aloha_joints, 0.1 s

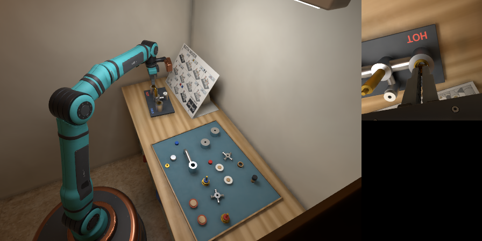R joints -24 18 79 0 83 49, 773 316 101, -1 0 -100, 43 90 0, 5. Camera 214 -563 825, 46 51 -73, 74 -67 0
[-0.417, 0.322, 1.377, 0.003, 1.446, 0.861, 0.04]

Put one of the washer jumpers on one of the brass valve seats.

[-0.417, 0.323, 1.381, 0.003, 1.442, 0.861, 0.00]
